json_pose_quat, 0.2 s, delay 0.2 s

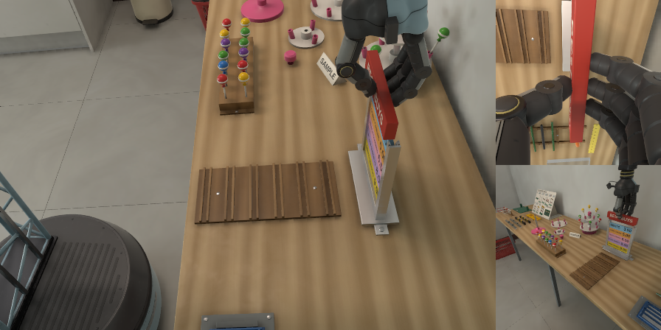R 926 23 270, 9 1 -100, 99 9 9, 11, tips 0 -17 175, 30 17 177, 0 17 178, -30 17 178. Camera 822 -573 762, -14 64 -75, 99 10 -10
{"arm": {"position": [0.926, 0.023, 0.270], "rotation": [0.028, 0.672, 0.739, 0.035], "gripper": 0.011, "thumb": [0.000, -0.017, 0.175], "index": [0.030, 0.017, 0.177], "middle": [0.000, 0.017, 0.178], "ring": [-0.030, 0.017, 0.178]}}

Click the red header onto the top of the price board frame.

{"arm": {"position": [0.939, 0.025, 0.265], "rotation": [0.029, 0.672, 0.739, 0.037], "gripper": 0.001, "thumb": [0.000, 0.021, 0.151], "index": [0.030, -0.004, 0.168], "middle": [0.000, -0.006, 0.168], "ring": [-0.030, -0.006, 0.168]}}
